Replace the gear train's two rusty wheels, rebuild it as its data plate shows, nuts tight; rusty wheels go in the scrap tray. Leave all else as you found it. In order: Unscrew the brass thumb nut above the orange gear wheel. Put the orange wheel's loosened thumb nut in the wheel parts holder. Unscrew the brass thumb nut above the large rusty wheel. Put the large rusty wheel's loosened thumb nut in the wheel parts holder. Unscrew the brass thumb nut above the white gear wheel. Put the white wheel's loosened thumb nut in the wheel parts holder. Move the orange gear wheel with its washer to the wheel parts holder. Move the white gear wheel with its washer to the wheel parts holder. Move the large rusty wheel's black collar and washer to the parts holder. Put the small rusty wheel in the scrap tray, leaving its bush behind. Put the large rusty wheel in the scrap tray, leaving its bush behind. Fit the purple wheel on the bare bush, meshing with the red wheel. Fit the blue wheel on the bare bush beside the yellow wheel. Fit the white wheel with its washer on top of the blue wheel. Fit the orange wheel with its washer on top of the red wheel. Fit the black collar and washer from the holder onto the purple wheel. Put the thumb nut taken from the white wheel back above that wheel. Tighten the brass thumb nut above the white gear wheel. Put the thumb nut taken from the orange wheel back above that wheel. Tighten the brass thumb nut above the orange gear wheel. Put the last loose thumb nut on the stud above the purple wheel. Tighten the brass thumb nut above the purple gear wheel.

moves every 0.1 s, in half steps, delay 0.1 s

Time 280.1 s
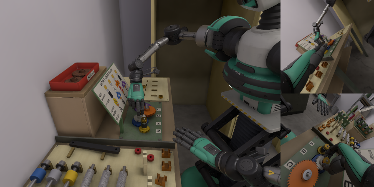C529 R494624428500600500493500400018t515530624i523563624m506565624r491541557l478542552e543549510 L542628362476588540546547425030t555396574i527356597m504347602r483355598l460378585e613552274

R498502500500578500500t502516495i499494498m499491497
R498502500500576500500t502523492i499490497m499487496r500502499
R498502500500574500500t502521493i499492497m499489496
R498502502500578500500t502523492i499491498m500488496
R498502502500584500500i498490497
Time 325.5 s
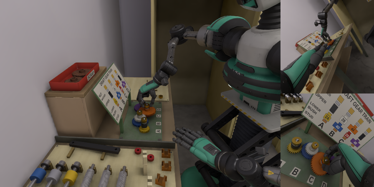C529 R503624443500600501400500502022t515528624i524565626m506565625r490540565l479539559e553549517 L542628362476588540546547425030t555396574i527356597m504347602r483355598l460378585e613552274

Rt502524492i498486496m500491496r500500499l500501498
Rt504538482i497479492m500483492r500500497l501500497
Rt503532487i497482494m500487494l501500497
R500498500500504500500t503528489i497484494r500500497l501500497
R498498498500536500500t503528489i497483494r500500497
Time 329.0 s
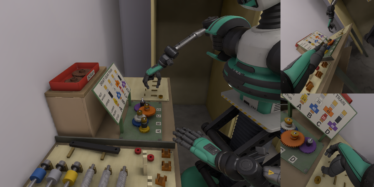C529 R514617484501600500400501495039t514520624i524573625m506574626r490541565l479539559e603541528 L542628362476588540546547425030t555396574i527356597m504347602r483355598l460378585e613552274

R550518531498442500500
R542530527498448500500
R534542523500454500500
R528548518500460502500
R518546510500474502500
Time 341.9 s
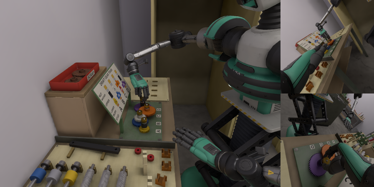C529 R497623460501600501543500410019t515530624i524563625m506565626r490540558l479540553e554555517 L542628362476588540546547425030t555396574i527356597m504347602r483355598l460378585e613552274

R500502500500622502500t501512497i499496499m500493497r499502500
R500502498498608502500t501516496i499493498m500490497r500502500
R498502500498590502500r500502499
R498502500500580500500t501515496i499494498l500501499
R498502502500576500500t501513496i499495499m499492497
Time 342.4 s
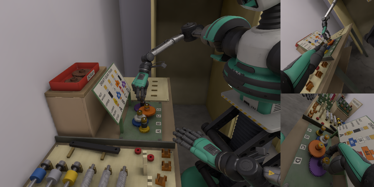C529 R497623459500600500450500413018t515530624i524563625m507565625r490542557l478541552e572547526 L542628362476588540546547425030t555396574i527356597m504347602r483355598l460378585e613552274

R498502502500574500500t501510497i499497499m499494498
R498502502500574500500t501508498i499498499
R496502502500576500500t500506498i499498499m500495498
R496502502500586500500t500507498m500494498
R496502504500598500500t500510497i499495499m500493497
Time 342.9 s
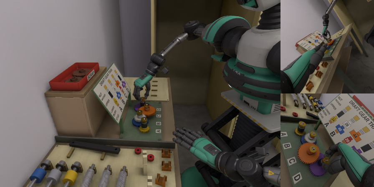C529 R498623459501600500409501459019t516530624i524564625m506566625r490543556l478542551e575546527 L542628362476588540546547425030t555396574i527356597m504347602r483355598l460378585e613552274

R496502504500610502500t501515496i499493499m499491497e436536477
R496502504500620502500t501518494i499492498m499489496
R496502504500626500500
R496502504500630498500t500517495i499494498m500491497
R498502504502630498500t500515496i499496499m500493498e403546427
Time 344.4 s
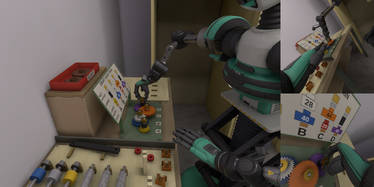C529 R497624459500600500416500554027t516525625i524566625m506568625r490543556l478542551e557556519 L542628362476588540546547425030t555396574i527356597m504347602r483355598l460378585e613552274

R502496500500384500500r500499502l500499501
R502498500498394500500i500501500r500498504l501497503
R500498500498406500500t500501501i500502501r500499503l500499504
R498498500498418502500r500499506l500499503
R498496500498424502500r500499505l500499505
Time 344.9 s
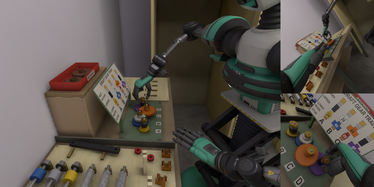C529 R498624459501600501407502463030t516523624i524568625m506569625r490541559l478540553e574547527 L542628362476588540546547425030t555396574i527356597m504347602r483355598l460378585e613552274

R500498500498426500500t499500500
R498496500498424500500r500500502l501499504
R500498500498424500500r500500502
R500498498498420500500
R500498498498404500500
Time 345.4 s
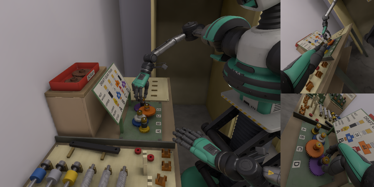C529 R497623460500600501453501412031t515524625i524570626m506569625r490540565l479539559e570548526 L542628362476588540546547425030t555396574i527356597m504347602r483355598l460378585e613552274

R500498498500386500500e426528469
R498498500500376502500
R498498502500372502500
R500500502500370500500
R500498500502370500500t500504500i500496500m500497500e413520433
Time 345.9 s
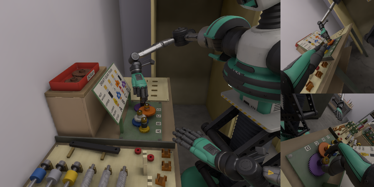C529 R497623460499600500538500407031t515524625i524570626m506569625r490540566l479539559e555554518 L542628362476588540546547425030t555396574i527356597m504347602r483355598l460378585e613552274

R500498500504372500500t500506500i500494500m500495500
R498500502504380500500
R500500502504420500500t501506499i499497499m500498499
R500500500504464500500t501516495i499493497m500494497r500500498l500501498
Rt502523492i498490496m500491496r500500497l501500497
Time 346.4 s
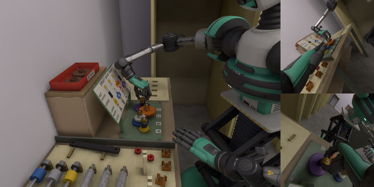C529 R497623459500600499598500480022t515528625i524565626m506565625r490540566l479539559e539558504 L542628362476588540546547425030t555396574i527356597m504347602r483355598l460378585e613552274

Rt501516495i499493498m500494498
Rt501519494i498492498m500492497r500500497l501500497
R502498502500526500500t502524491i498489497m500489496r500500497e508490512
R502500502500574500500t502526490i498488496m500488495l500500498
R502500500498612500500i498487496m499488495r500500497l500500498
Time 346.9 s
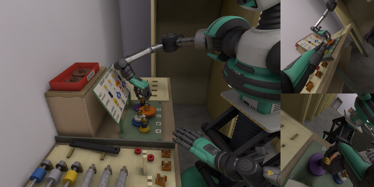C529 R497623459500600500598500479019t515530624i524564625m506565624r491540562l479539555e539558504 L542628362476588540546547425030t555396574i527356597m504347602r483355598l460378585e613552274

R504500500498628500500t503523492i498488497m499488496l500500498
R502500500498630500500t503521493i498489497m499489496r500501497l500501498
R502500498500630500500t502519494i498491497m500490497l500501498
R502500498500628500500t502516496i499493498m501493498
R500500500498626500500t501512496i499494498m501494498r499501499l500501499
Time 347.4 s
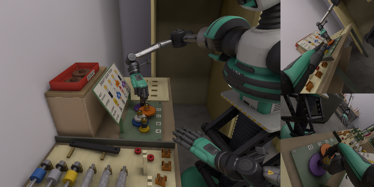C529 R497623459500600501533501406018t515530624i524563625m505565625r491541558l479540552e556554518 L542628362476588540546547425030t555396574i527356597m504347602r483355598l460378585e613552274

R500502500498618502500t501510497i499496499m501496499r499501499
R500502500498600502500t501507498i499497499m500497499l500501499
R500502500500586500500t501508498i499496499m500495498r500501499
R500502502500578500500t501512497i499494498m500493498r500502499
R500502502500576500500t502514496i498492498m500492497l500501500
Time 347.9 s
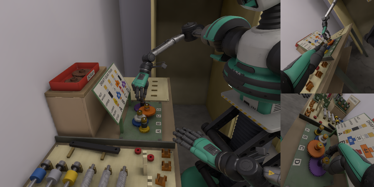C529 R497623459501600500439501420020t515529624i524564625m506565625r490542556l478541551e574547527 L542628362476588540546547425030t555396574i527356597m504347602r483355598l460378585e613552274

R500502502500574502500t502516495
R498502502500574502500m499491497
R498502502500580500500
R498502502500592500500i499491497
R498502502500602500500
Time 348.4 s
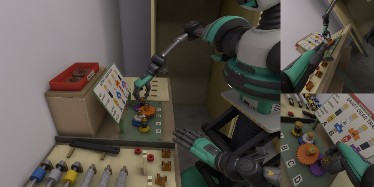C529 R497623459500600500406500466019t516530624i524564625m506565625r490543556l478542551e574546527 L542628362476588540546547425030t555396574i527356597m504347602r483355598l460378585e613552274

R498502502500614500500t500515496m500493498e424536471
R498502502500624500500
R496502502502628500500
R498502502502628498500i498494499m500495498
R498502502500628498500t500515496i498495499
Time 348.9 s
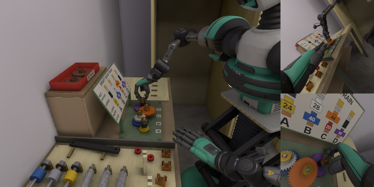C529 R497623459499600499419500558019t516529624i525562625m506563625r490543556l478542551e556555519 L542628362476588540546547425030t555396574i527356597m504347602r483355598l460378585e613552274

R498502502500622498500t500511497i499497499m500497499
R500502502502580498500t500504499i500499499m500499499
R500502502502526496500t501500500i501500500m501500500
R502502502500458498500t502499500i501501500m500501500e516482520
R502502502500408498500t502499500i500502500m500502500
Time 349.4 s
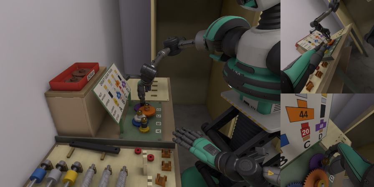C529 R496624459499600500483500599021t514527624i524563625m506564625r490543556l478542551e542564506 L542628362476588540546547425030t555396574i527356597m504347602r483355598l460378585e613552274

R502500502500378500500t501498500i500503500m500502500
R504500500502372500500t500497500i500504500m500503500
R504500500502370500500
R504500500500372500500i500502500
R502498500500380500500i500502500m500501500r500498503l501498502
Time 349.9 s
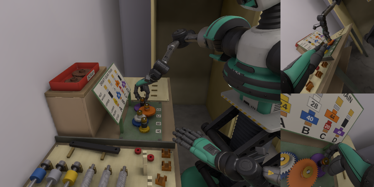C529 R497624459500600500411500545029t516523625i525567625m506568625r490543556l478542551e559554520 L542628362476588540546547425030t555396574i527356597m504347602r483355598l460378585e613552274

R504498500500388500500t499500499i499502500m500501500r500499503l500499503
R502498500498400500500t499501500r500498507l501498506
R500498500498412500500m501501501r500500504l500499504
R498498500498422500500r500500504
R500498500498426500500i500501500r500500502l500500502
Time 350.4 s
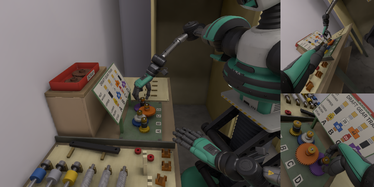C529 R498624459501600501410501456030t515523624i524569625m506569625r490541562l479540556e575546527 L542628362476588540546547425030t555396574i527356597m504347602r483355598l460378585e613552274

R500498500498426500500r500500502
R498498500498424500500r500500502
R498498500498424500500r500499501l500500501
R498496498498412500500r500499501
R500498498500394500500r500499501l501500501
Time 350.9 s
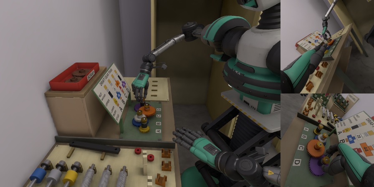C529 R497624460500600501453501412031t515524625i524570625m507570626r490541565l478540558e571548526 L542628362476588540546547425030t555396574i527356597m504347602r483355598l460378585e613552274

R500498500500380500500e417526463
R500498500500374500500
R498496502500372502500l500499501
R500500500500370500500
R500500502502370500500t500506500i500497501m500494500
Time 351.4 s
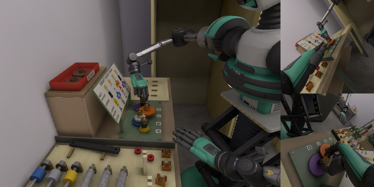C529 R497623459500600500548500412031t515524625i524570625m507570626r490540566l479539559e553554517 L542628362476588540546547425030t555396574i527356597m504347602r483355598l460378585e613552274

R500500500504372500500e429514433
R500500502504398500500i500496500
R500500502504444500500t500506498m500496498
R500500502t501519494i499492497m499491496r500500498l501501498
Rt502527489i498488496m499487494r500500497l501500497
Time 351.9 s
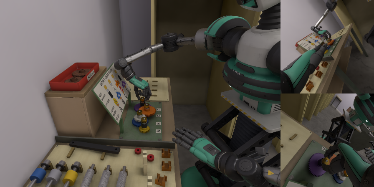C529 R497623459500600499598500483022t516528625i524566625m507565626r490540566l479539560e539558504 L542628362476588540546547425030t555396574i527356597m504347602r483355598l460378585e613552274

Rt501524491i498491497m499488495
R502500500502508500500t501521493i499493498r500500497l501500497
R502500500500548500500t501522492i499492498m500487495r500500497
R502500500500594500500t500515495i500496499m500491496l501500497e543492545
R502500500498622500500t499516495r500500497l500500498
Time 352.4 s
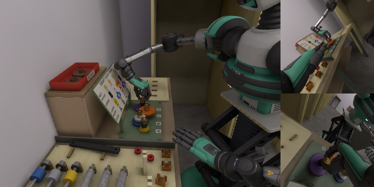C529 R497624459500600500596500473018t516531624i523563624m506564625r490540562l479539556e539558505 L542628362476588540546547425030t555396574i527356597m504347602r483355598l460378585e613552274

R502500500498628500500m500491497l500500498
R502500498498628500500i499495499m500490496r500501497l500500498
R500500498500628500500
R500500498500626500500
R500502498500622502500t501515496i499496499m499490497r499501499l500501499
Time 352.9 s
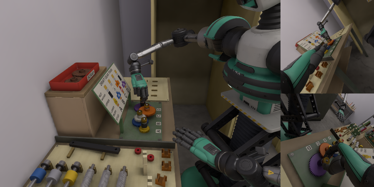C529 R497623459501600501511501401018t515530624i524563625m507565625r491541558l479539553e562552522 L542628362476588540546547425030t555396574i527356597m504347602r483355598l460378585e613552274

R498502500498608502500
R498502500498590502500t500512497i499498499m499492497r499501499
R498502502500580500500r500501499l500501499
R498504502500576500500t500510497m500493497
R498504502500576500500m500492497r500501499l500501499
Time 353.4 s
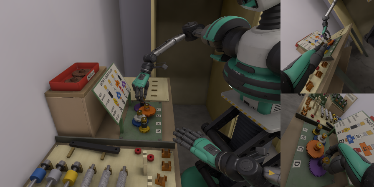C529 R498623459500600500440500420019t515530624i523564624m506565625r490542557l479540552e573547526 L542628362476588540546547425030t555396574i527356597m504347602r483355598l460378585e613552274

R498502502500574500500t500512496i500496499m500491497r500501499
R496502502500576500500t500516495i499494499m499489496l500501500
R496504502500586500500t500519494i499493498m499488495
R496502504500598500500
R496502504500608500500t500518494m500488496
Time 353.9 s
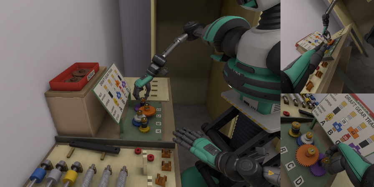C529 R498623458501600500404500473018t515531624i523563625m506565625r490543556l478542551e574547527 L542628362476588540546547425030t555396574i527356597m504347602r483355598l460378585e613552274

R496502506500620500500m500489496e413540463
R496502506502626500500
R496502506502630500500t500517494i499495498
R498502504502630498500
R498502504500630498500t499517495i499496499m500491497
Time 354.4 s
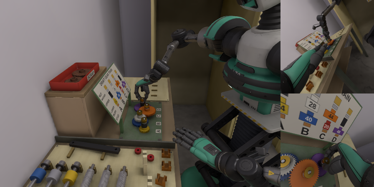C529 R497624458499600499425500567018t515530624i523562624m506564625r490543556l478542551e554557517 L542628362476588540546547425030t555396574i527356597m504347602r483355598l460378585e613552274

R500502502502602496500t500509498i500498500m500496499e443532441
R500502502502556496500t501500500i500500501m500500501
R502502502502492498500t501499500i500501500m500501500
R502502502500430500500t501499500i500502500m500502500
R502500502500390498500t500499500i500503500
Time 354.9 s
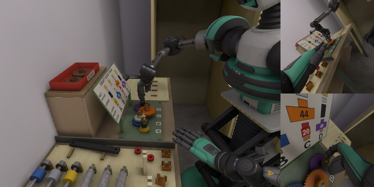C529 R496624459499600500480500598021t515527624i523562625m507565626r490543556l478542551e543563506 L542628362476588540546547425030t555396574i527356597m504347602r483355598l460378585e613552274

R504500502502374498500t499498500i500504500m500503500
R504500502502370500500i500502500m500503500
R504498500500368500500t499499499
R502498500500374500500
R502498500500384500500r500500501l500500501
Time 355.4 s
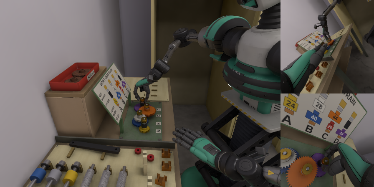C529 R497624459501600500406500535028t515524624i523566624m507569626r490543556l478542551e562553522 L542628362476588540546547425030t555396574i527356597m504347602r483355598l460378585e613552274

R502498500498394500500i500501500r500498504l501498503
R502498500498406500500i500501500
R500498500498416502500
R498498500498424500500r500500501l500500501
R498496500498426500500
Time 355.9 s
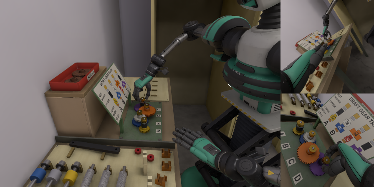C529 R498624459501600501413501451029t515524624i524568625m507569626r490541559l479540554e575546527 L542628362476588540546547425030t555396574i527356597m504347602r483355598l460378585e613552274

R498496500498426500500
R500498500498424502500
R500498500498418500500t500500501i500501501m500501500r500500502l500500502
R500498500498402500500r500499504l501499503
R498498498500386500500r500499505l501499504e426528469
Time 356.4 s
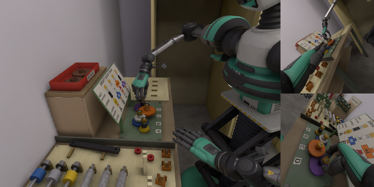C529 R497624460500600501459501409029t515524624i524568625m507569626r490541560l478540555e570548526 L542628362476588540546547425030t555396574i527356597m504347602r483355598l460378585e613552274

R498498498500376502500i500501500r500499503
R498496500500372502500r500500502
R502500502500372500500l500500501
R500498502502372500500t500504500i500497500m500496500r500500501l500500501e413520433
R500500502504372500500t500506500i500495500m500494500
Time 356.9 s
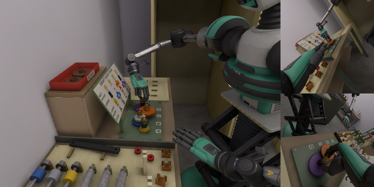C529 R497624459499600499557500418030t515524625i524570625m507570626r490540565l479539559e551556515 L542628362476588540546547425030t555396574i527356597m504347602r483355598l460378585e613552274

R498498500504378500500i500495500
R498500500504420500500t500506499m500497499
R500500500504464500500t500518495i499493498m499493497r500501498l500500498
Rt501528489i498489496m499488494r500500497l501500497
Rt500523492i499491497m499490496
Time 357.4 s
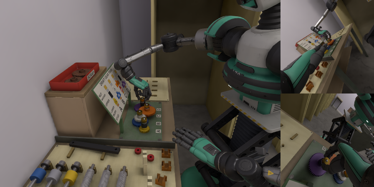C529 R497624459500600499599500483020t517529625i524564625m506565625r490540565l479539559e538558504 L542628362476588540546547425030t555396574i527356597m504347602r483355598l460378585e613552274

Rt500521493m500490496r500500497l501501497
R502498500500528500500t499518494i499493498m500491497r500500497
R502500500500574500500t499516495i499494499m500492498l500500498e531492534
R502500500500612500500t499514496i499495499m500493498r500500497l500500498
R502500498500626500500t499511497i499496499m500494498l500500498
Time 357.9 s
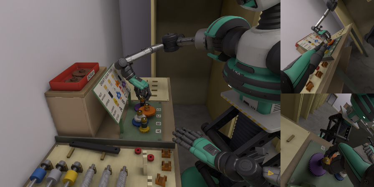C529 R497624460500600500593500464018t516530624i524563625m506565625r491540561l479540555e541558506 L542628362476588540546547425030t555396574i527356597m504347602r483355598l460378585e613552274

R502500498498628500500t499508498i499498499m500495498r500501497l500501498
R500500498498628500500t500507498i500499499m500496498
R500502498500628500500t500505499i500500499m500497499r499501499l500501499
R500502498500626500500t500506499i500499500m500495499r499501500l500501500
R500500498498614502500t501510497i499497499m499493498l500500501
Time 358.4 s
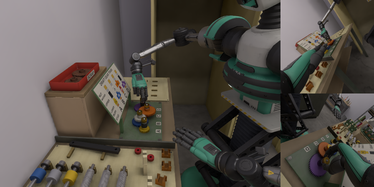C529 R497624459501600501511501401020t514530624i524564625m507566625r490541557l479541552e560553521 L542628362476588540546547425030t555396574i527356597m504347602r483355598l460378585e613552274

R498500500498598502500t502515496i499494499m499491497r500501500
R498502500500584500500r500501499l500500499
R498502500500578500500t501513496
R498502500500576500500i499495499
R498502502500574500500t501511497i499496499m500493498r500501499l500501499
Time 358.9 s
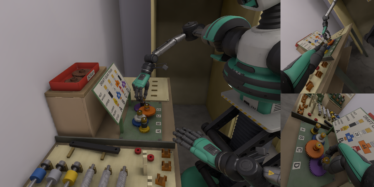C529 R498624459500600501435501424019t515530624i524563625m506566626r490542557l478541552e574546527 L542628362476588540546547425030t555396574i527356597m504347602r483355598l460378585e613552274

R496502502500574500500t501510497m500494498
R496502504500580500500t501509498i499497499
R496502504500592502500m499493498
R496502504500604502500
R496502504500614500500e426540471
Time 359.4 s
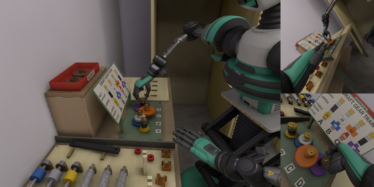C529 R498624459501600500402501481019t515530624i523564625m507566626r490543556l478542551e573547526 L542628362476588540546547425030t555396574i527356597m504347602r483355598l460378585e613552274

R496502504500624500500
R496502504502628500500
R498502504502630498500t499510497m500496498e397548430
R498502504502630498500t499509498i500499500
R498500502502622498500t499506498m500498499
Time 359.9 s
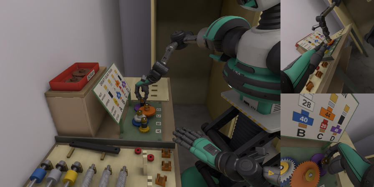C529 R497624459499600499442500581020t515528625i523563625m506564625r490543556l478542551e547560512 L542628362476588540546547425030t555396574i527356597m504347602r483355598l460378585e613552274

R500500502502580498500t501503500m500499500
R502500502500526496500t502500500i500501500m500500501
R502500502500464498500t502499500i500502500m500501500
R502502502500418498500t501499500i500503500m500502500e539468543
R502500502502392500500t500498500i500503500m500503500
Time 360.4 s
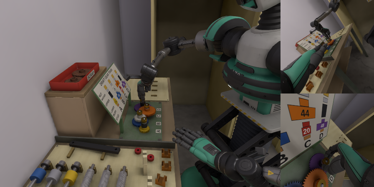C529 R497624459500600500475500597022t515527625i523564625m506565626r490543556l478542551e543563507 L542628362476588540546547425030t555396574i527356597m504347602r483355598l460378585e613552274

R504498502502386500500t499497500i500504500m500504500
R504500502500384500500t499497500i500502500
R502500500500384500500t499506499i500498500m500495499r500497510l501497509
R500498500500384500500
R500498500500390502500i500496501
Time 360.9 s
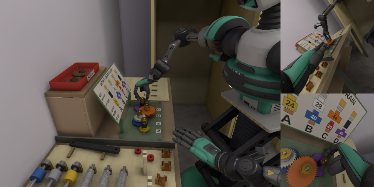C529 R497624459501600500407501536029t515524625i523567625m506568626r490542558l478541552e562553522 L542628362476588540546547425030t555396574i527356597m504347602r483355598l460378585e613552274

R500496500498428502500t501505499i500499500m500499500l500500502
R500498500498468502500t502521493i499490497m500492496r500501498l500500498
Rt504536484i498482493m499484492r500500497l501500497
Rt504538482i497480492m499483491
Ri497480492m499483492r500500497l501501497
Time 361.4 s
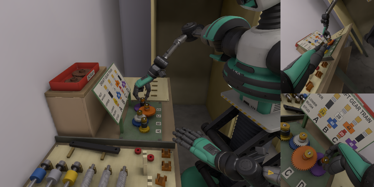C529 R497624459500600500401500485018t515530624i524565625m506562624r490541564l479539558e572548526 L542628362476588540546547425030t555396574i527356597m504347602r483355598l460378585e613552274

R498498500500524500500t504535484i497481493m500485493r500500497
R498498500500566500500t504533486i497482494m500486494l500500498
R498498500500600500500t504529488i497485495m500488495r500500497l500500498
R498498498500614500500t505525491i498488496m500491496l500500498e409542457
R498498500500616500500t505520493i499490497m500493497r500501497l500501498
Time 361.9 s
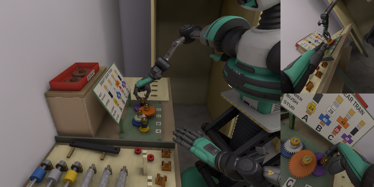C529 R497624459500600500402500522017t513531624i523564625m506562624r490540560l479540554e566552524 L542628362476588540546547425030t555396574i527356597m504347602r483355598l460378585e613552274

R496498500500616500500t505517495i499492497m500494498l500501498
R496498500500616500500t506515496i498493498m500495499r500501498e415540431
R496498500502616500500t506514496i498494498m500496499r500501498
R498498500502592498500t507516496l500501499
R498498500502550498500t509517495m500495497r499501499
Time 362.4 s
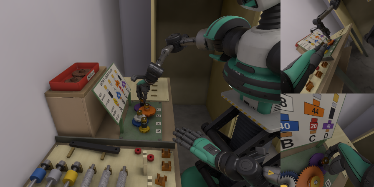C529 R497624459499600499464500593018t511529624i523563625m506562625r490541557l478541552e545561509 L542628362476588540546547425030t555396574i527356597m504347602r483355598l460378585e613552274

R498498500t510519494i499493498m500493497r499502499
Rt511520494
Rt511522493i499491498m499491497
Rt509517495i499493498m499493497
Rt503506499i499498499m500498499
Rt500499500i500501500m501501500r500499500
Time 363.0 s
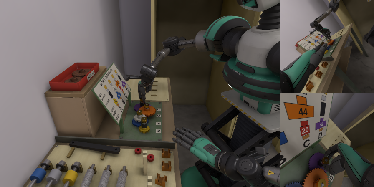C529 R497624459500600500484500599018t510530624i524563625m506562625r490543556l478542551e542564506 L542628362476588540546547425030t555396574i527356597m504347602r483355598l460378585e613552274

R496498500500498500500t500498500i500502500m501502500
R498496500t501500500i500499500m500500499
R500482500t501500500i500501500m500500499e498484504
R502462502500496500500t501498500i500504500m500503500e498468508
R516438508500480500500t503490500i500511501m500511501r500499502l500499501e514458526
